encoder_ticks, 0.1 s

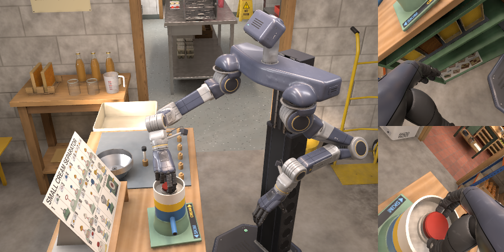R joints 14 66 -59 73 72 -75 -28, 539 42 210, 3 1 -100, 26 97 1, 46, tips 15 15 124, 24 76 125, 6 76 125, -10 43 56, -22 42 51. L joints -28 -53 38 134 41 -67 -24, 204 254 50, -23 7 -97, -89 39 23, 96, tips 15 12 123, 21 -106 124, 4 -106 125, -13 -107 121, -28 -104 102. Torso joints 618. Base. Camera 1064 1042 1093, -46 -74 -49, -84 54 -2
2203,2799,1372,2883,2871,1198,1732,46,15,15,124,24,76,125,6,76,125,-10,43,56,-22,42,51,1725,1442,2483,3573,2510,1290,1779,96,15,12,123,21,-106,124,4,-106,125,-13,-107,121,-28,-104,102,618,0,0,2048

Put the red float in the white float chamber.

2203,2792,1369,2882,2866,1203,1729,31,16,27,123,23,71,125,6,70,124,-10,43,56,-21,41,51,1725,1441,2483,3573,2510,1290,1779,96,15,12,123,21,-106,124,4,-106,125,-13,-107,121,-28,-104,102,618,0,0,2048
